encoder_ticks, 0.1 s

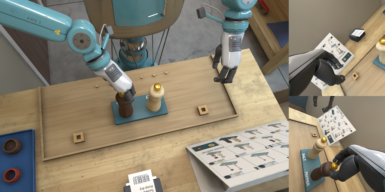R joints 125 44 -129 126 63 -39 60, 445 -134 204, -1 -1 -100, 82 57 -1, 29, tips 15 24 124, 24 69 126, 7 69 126. L joints 119 49 -112 128 62 -67 80, 462 169 248, 0 0 -100, -99 11 0, 31, tips 15 -24 124, 24 -70 125, 7 -70 125. Torso joints 342. Base. Camera 735 -155 819, -39 13 -91, 24 97 4
3474,2550,576,3477,2765,1599,2735,29,15,24,124,24,69,126,7,69,126,3404,2609,771,3503,2756,1284,2962,31,15,-24,124,24,-70,125,7,-70,125,342,0,0,2048

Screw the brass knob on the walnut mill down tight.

3515,2537,505,3424,2956,1744,2421,29,15,24,124,24,69,126,7,69,126,3402,2607,770,3501,2753,1286,2963,31,16,-24,125,24,-70,125,7,-70,125,343,0,0,2048
